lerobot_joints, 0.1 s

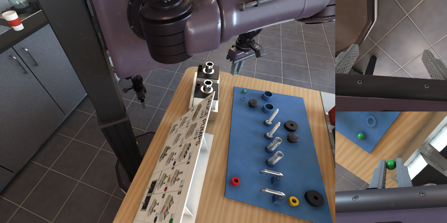R joints 98 14 -116 93 -65 6 72, 460 -33 946, 1 0 -100, -99 -12 -1, 17. L joints -38 4 16 68 -15 -31 -3, 60 330 544, 0 0 -100, 0 100 0, 110. Torso joints 809. Base. Camera -48 -532 1478, 20 59 -78, 93 -36 -3
{"right_j1.pos": 98.4, "right_j2.pos": 14.2, "right_j3.pos": -116.0, "right_j4.pos": 93.4, "right_j5.pos": -65.5, "right_j6.pos": 6.3, "right_j7.pos": 71.8, "right_grip.pos": 15, "left_j1.pos": -38.4, "left_j2.pos": 3.5, "left_j3.pos": 16.1, "left_j4.pos": 68.5, "left_j5.pos": -14.8, "left_j6.pos": -30.9, "left_j7.pos": -2.9, "left_grip.pos": 100, "t1.pos": 809.4, "forward.pos": 0.0, "left.pos": 0.0, "turn_left.pos": 0.0}

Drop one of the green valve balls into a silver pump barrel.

{"right_j1.pos": 100.9, "right_j2.pos": 10.0, "right_j3.pos": -111.3, "right_j4.pos": 99.4, "right_j5.pos": -69.1, "right_j6.pos": 7.4, "right_j7.pos": 81.7, "right_grip.pos": 13, "left_j1.pos": -38.2, "left_j2.pos": 3.6, "left_j3.pos": 16.1, "left_j4.pos": 68.3, "left_j5.pos": -14.7, "left_j6.pos": -30.9, "left_j7.pos": -3.0, "left_grip.pos": 100, "t1.pos": 810.0, "forward.pos": 0.1, "left.pos": 0.1, "turn_left.pos": 0.0}
